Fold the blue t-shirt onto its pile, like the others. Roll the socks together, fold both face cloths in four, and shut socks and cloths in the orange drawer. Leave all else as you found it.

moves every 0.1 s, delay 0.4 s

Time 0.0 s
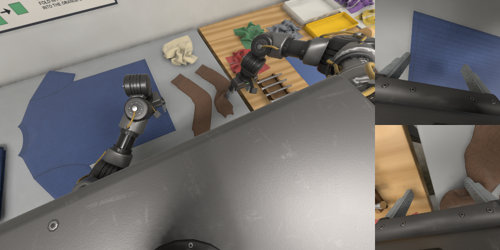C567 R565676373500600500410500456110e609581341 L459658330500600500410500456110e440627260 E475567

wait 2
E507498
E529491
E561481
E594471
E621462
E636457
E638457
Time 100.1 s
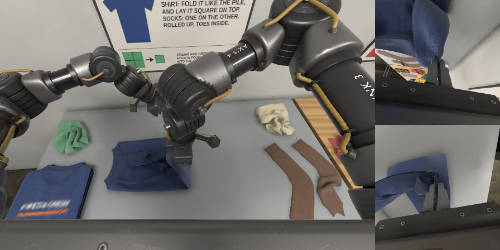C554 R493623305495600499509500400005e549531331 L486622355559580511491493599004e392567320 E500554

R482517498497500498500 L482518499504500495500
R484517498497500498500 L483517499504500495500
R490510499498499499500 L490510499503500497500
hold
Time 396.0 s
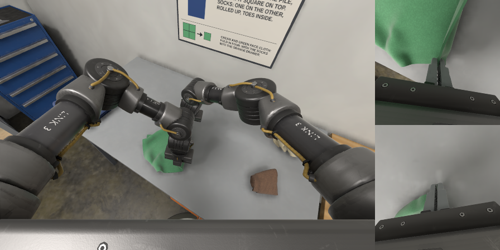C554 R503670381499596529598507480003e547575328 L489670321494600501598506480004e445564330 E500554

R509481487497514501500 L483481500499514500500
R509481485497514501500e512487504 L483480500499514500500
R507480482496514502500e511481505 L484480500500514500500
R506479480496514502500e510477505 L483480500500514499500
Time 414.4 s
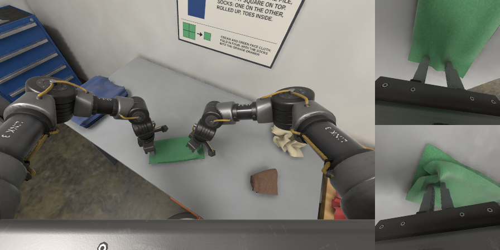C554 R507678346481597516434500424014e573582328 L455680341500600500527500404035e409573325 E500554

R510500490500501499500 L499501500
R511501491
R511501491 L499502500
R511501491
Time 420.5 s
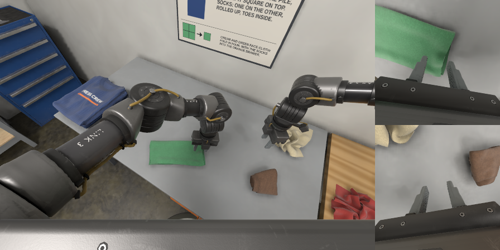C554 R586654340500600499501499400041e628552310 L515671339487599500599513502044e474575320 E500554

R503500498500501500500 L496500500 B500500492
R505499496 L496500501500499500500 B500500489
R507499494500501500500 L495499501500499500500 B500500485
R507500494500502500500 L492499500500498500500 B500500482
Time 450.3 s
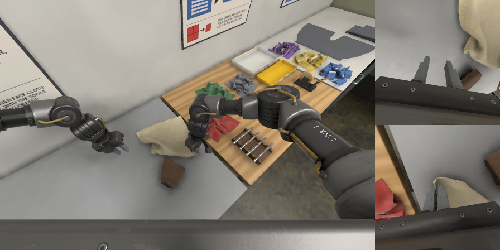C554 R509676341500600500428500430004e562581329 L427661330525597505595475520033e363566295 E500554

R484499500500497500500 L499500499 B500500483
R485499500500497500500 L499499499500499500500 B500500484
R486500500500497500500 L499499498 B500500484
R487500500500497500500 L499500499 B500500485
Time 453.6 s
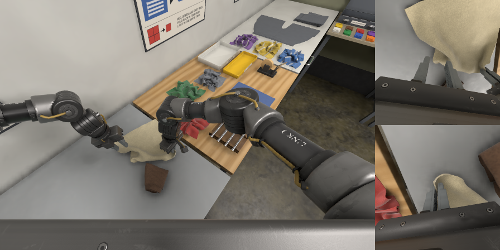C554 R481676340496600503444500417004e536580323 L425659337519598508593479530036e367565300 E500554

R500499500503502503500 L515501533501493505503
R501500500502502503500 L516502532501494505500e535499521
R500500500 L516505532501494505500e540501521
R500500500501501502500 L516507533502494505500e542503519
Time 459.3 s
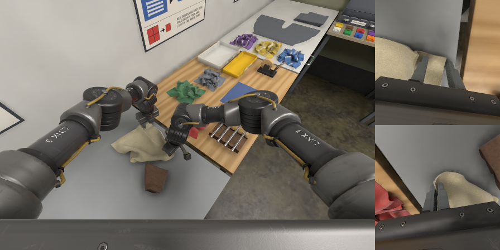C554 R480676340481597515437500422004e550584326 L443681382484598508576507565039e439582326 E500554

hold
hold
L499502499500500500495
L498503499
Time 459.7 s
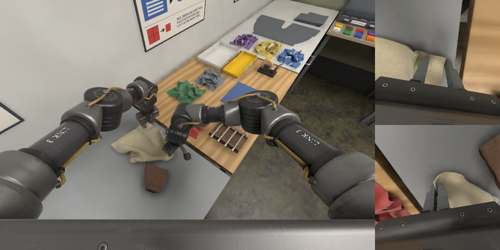C554 R480676340481597515437500422004e550584326 L443681382484598509576507564036e440583326 E500554

L497503498500500500495
L496502498
L497503498500500500496
L496503498
L496502498500500500495
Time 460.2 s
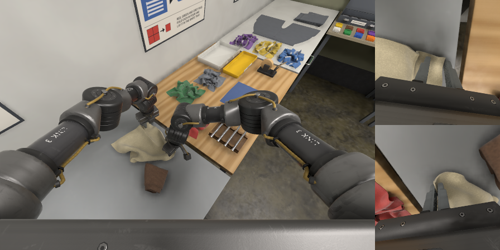C554 R480676340481597515437500422004e550584326 L443681382484598509576507564031e439582326 E500554

L496503498
L497503498500500500496
L496503498
L496503498500500500494
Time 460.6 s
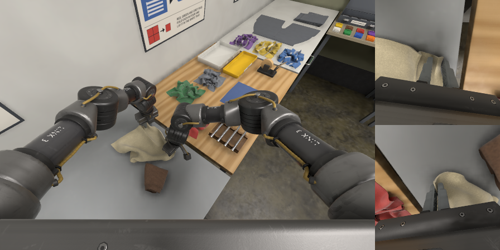C554 R480676340481597515437500422004e550584326 L442681381484598508576507564017e436582326 E500554

L495503497500500500494
L497503497
L497503498
hold
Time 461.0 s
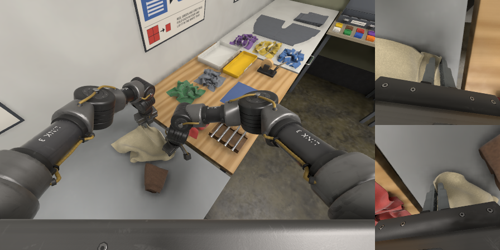C554 R480676340481597515437500422004e550584326 L441681380484598508576507564007e434582326 E500554

L498503499500500500490
hold
hold
R500490500500502500500 L497490499501497499500
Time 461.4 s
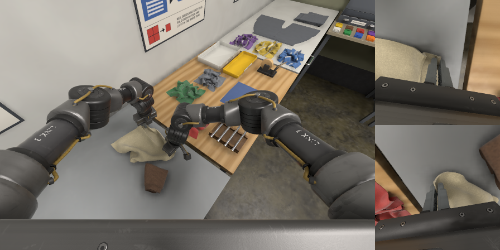C554 R480676340481597515437500422004e550584326 L440681380484598509576507564005e431581326 E500554

R500480500501505500500 L496476500502494498500
R499475500500506500500 L496468501503493497500
R499474499500506499500 L497467499503493496500
R501473499501503498500e496481506 L497466499502495496500
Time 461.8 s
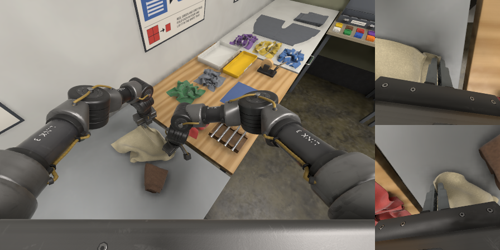C554 R480676340481597515437500422004e550584326 L440681380484598509577507564004e430581326 E500554

R501472500501500497500e495478506 L497466498501497497500
R502471501501498497500e494479505 L498467498501497497500
R502470501501498497500e494472506 L498466499501497497500
R502469500501498497500e492461507 L498466498500498496500
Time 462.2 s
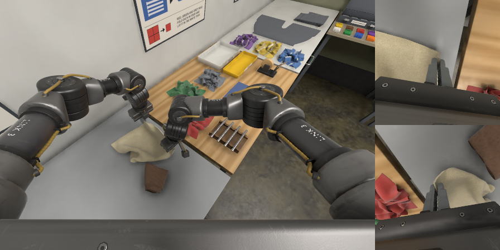C554 R480664340483597517431501428004e550579327 L439667379488599512570500572004e417573327 E500554

R503468500501497496500e491456506 L498465497501498496500e484472500
R504467500501496496500e491458504 L499465496501496497500e487464499
R506466501500495495500e494457501 L500465494501494496500e487466499
R509465502500494495500e498460500 L501465492501493496500e486468497
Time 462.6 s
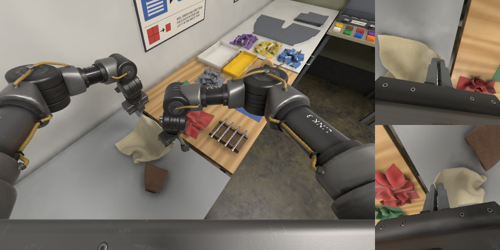C554 R481653340486597519432504426004e548569330 L438654379491599514567496574004e408565326 E500554

R511464502500493496500e502459499 L501464491501493496500e488469495
R512466502501493496500e503459497 L502466491500493496500e489472495
R514468503501493495500e505463496 L503468489500493496500e491473495
R517470502500491495500e508463495 L505471486500491497500e493469493
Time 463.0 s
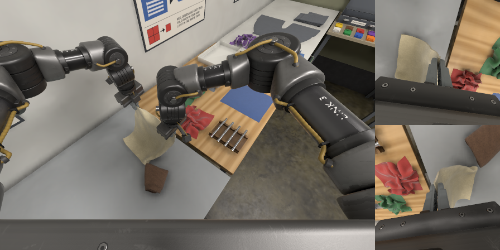C554 R483636340491598519438510422004e545550332 L437637377496599515561490579004e401552326 E500554

R520472502499489496500e513464494 L508472482500488497500e496468494
R525474501500488496500 L513473478500487497500e498473494
R529475500500488496500 L516475475500488498500e501472494
R529479499499487496500 L519480474500488498500e504478496
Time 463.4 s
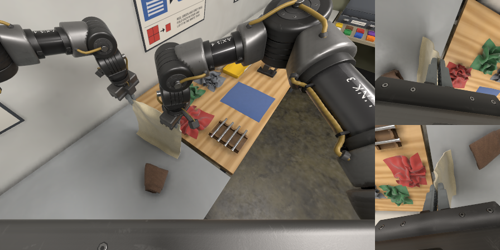C554 R489622342496598520448514416004e547532331 L438622372500599516552486585004e396539323 E500554

R529483500499488496500 L520483475500488497500e507480497
R527488500500489496500 L520487478500489498500e511480499
R526490499500490497500 L520490479499490498500e514485501
R526492498500491498500 L522492480499491498500
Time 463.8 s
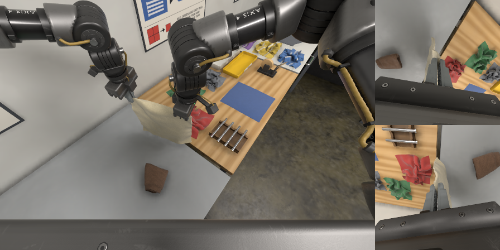C554 R500610342498598519465517408004e556519329 L444611362501599517534484592004e395525320 E500554

R526493498500492498500 L523493480500491499500
R525494498499491498500 L523494479500491499500e522485502
R525495497499491498500 L523495479500491499500e523480500
R525496497500491498500 L524496479499491499500
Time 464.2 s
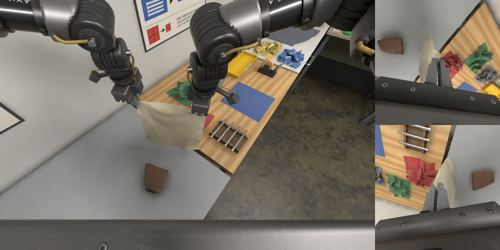C554 R510606342499598518480518404004e567513328 L452606354501598517520483596004e399517320 E500554

R524497497500492498500 L524497480499491499500
R515499498500495499500 L515499489
L504500497500498499500
hold
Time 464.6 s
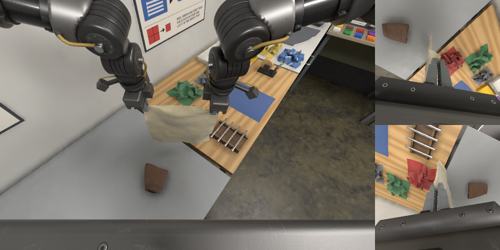C554 R523603341500598518495518402004e577510326 L463603344500598518505482598004e407511320 E500554

hold
hold
L501500499
hold
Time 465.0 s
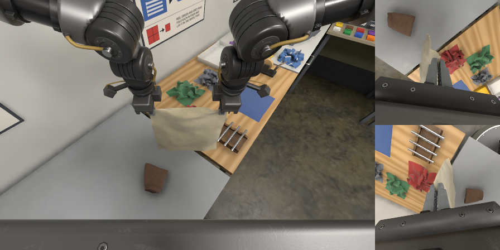C554 R528602341499598518501518402004e583510324 L469603340500599517498483598004e413510322 E500554

hold
hold
hold
hold
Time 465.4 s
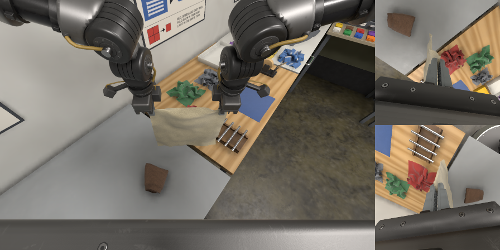C554 R528602341500598518501518402004e584510324 L469603339500599517498483599004e413510322 E500554

hold
B500500504
B500500513
B499500526
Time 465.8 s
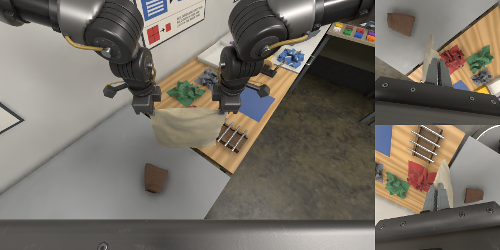C554 R528602341500598518501518402004e584510324 L469603339500599517498483599004e413510322 E500554

R497500500 L497500500 B499500538
B499500548
R497499500500499500500 B499500558
B498500565
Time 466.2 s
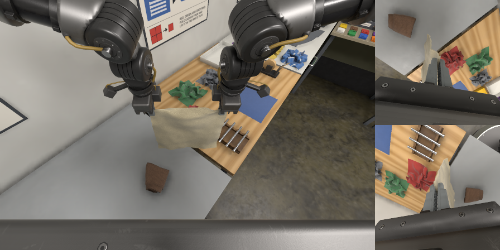C554 R528602341499598518501518402004e584510323 L469603339500599517498483599004e414510323 E500554

B498500570
L500499499 B498500574
B498500576
R499500499 L499500499 B498500577
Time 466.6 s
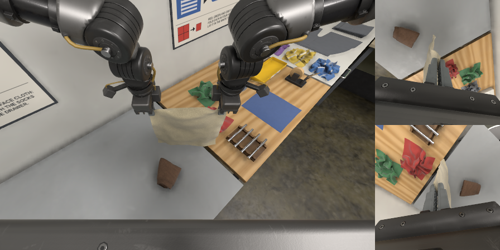C554 R528602341499598518502518402004e584510324 L469603339500599517498483599004e413510322 E500554

L499500499 B498500574
B499500570
B499500564
B499500557
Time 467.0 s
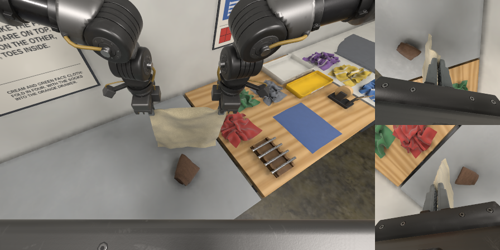C554 R528602341499598518502518402004e587510322 L468603339500599517498483599004e416510324 E500554

B498500547
B499500536
R502499499 L502499500 B499500524
B500500513
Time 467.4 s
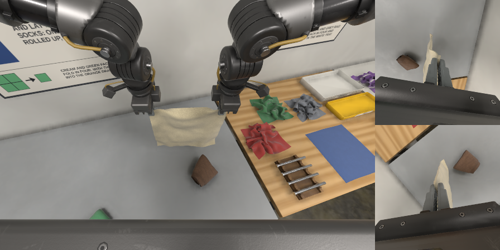C554 R528602341499598518502518402004e586510323 L468603339500599517498483599004e415510323 E500554

R503500500 L503500500 B497500504
B488500504
R501500499500500500500 B475500507
B464500512
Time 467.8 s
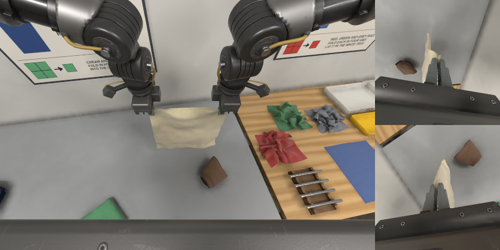C554 R528602341500598518502518402004e585510324 L469603340500599517498483598004e414510322 E500554

B454499517
B446499520
B440499520
L500500500 B436499521
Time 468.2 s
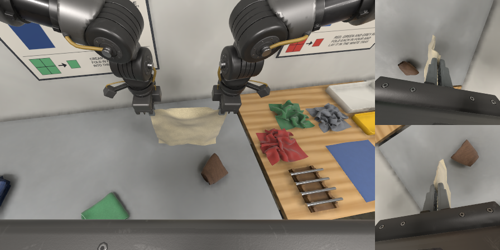C554 R528603340499599517502517401004e584510322 L469604339500599516498484599004e413510319 E500554

B437499522
B439499521
B443499520
R499500500 B450499517
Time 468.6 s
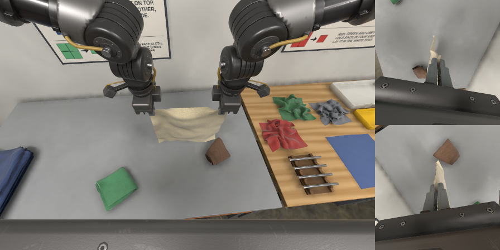C554 R528602341500598518502518402004e586510327 L469603340500599517498483598004e415510326 E500554

R500500501 L501500501 B459499513
B470499509
B483500505
hold
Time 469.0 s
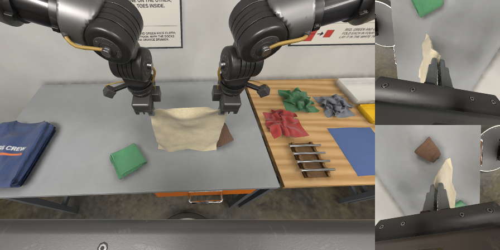C554 R528602341499598518501518402004e585510327 L469603340500598517498483598004e414510326 E500554

hold
hold
hold
hold
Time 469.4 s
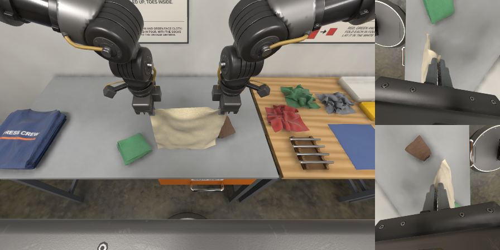C554 R528602341499598518502518402004e584510326 L469603340500598518498482598004e413510323 E500554

hold
hold
hold
hold
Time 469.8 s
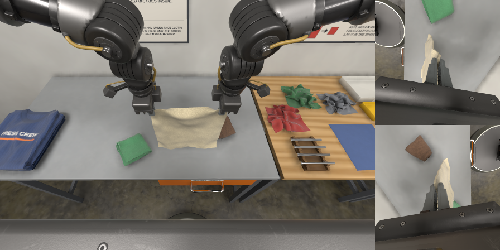C554 R528602340499598517501517402004e584510323 L469603339500599517498483599004e413510321 E500554

hold
hold
hold
hold
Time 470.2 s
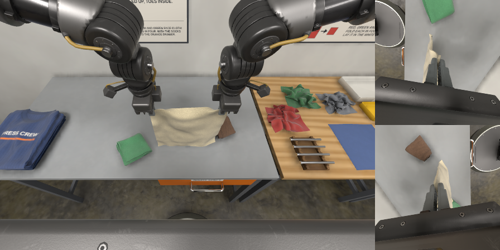C554 R528602341499598518502518402004e584510324 L469603339500599517498483598004e413510322 E500554

hold
hold
hold
hold
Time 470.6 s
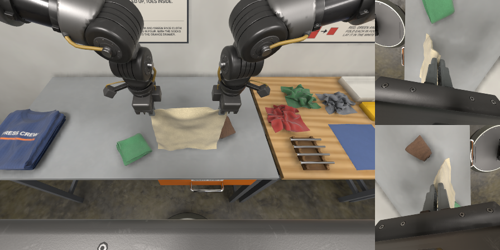C554 R528602341499598518501518402004e584510325 L469603340500599517498483598004e413510322 E500554

hold
hold
hold
hold
